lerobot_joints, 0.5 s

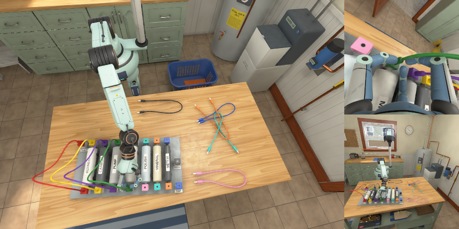R joints -8 61 65 -110 19 -159, 829 48 85, 82 -18 -54, -11 -98 17, 19, tips 0 -18 133, 14 9 132, -13 12 132. Torso joints 304. Base. Camera 883 216 937, -43 12 -90, 18 98 4
{"j1.pos": -8.4, "j2.pos": 60.5, "j3.pos": 64.7, "j4.pos": -110.3, "j5.pos": 19.3, "j6.pos": -159.4, "grip.pos": 13, "thumb_x.pos": 0.0, "thumb_y.pos": -18.2, "thumb_z.pos": 132.5, "index_x.pos": 14.0, "index_y.pos": 9.0, "index_z.pos": 131.9, "middle_x.pos": -12.6, "middle_y.pos": 11.9, "middle_z.pos": 131.9, "t1.pos": 303.8, "forward.pos": 0.0, "left.pos": 0.0, "turn_left.pos": 0.0}

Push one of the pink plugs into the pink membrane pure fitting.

{"j1.pos": -14.0, "j2.pos": 49.0, "j3.pos": 85.6, "j4.pos": -121.7, "j5.pos": 27.3, "j6.pos": -143.0, "grip.pos": 14, "thumb_x.pos": 0.0, "thumb_y.pos": -18.3, "thumb_z.pos": 132.3, "index_x.pos": 16.7, "index_y.pos": 9.5, "index_z.pos": 132.9, "middle_x.pos": -15.9, "middle_y.pos": 9.5, "middle_z.pos": 132.4, "t1.pos": 304.0, "forward.pos": 0.0, "left.pos": 0.1, "turn_left.pos": 0.0}
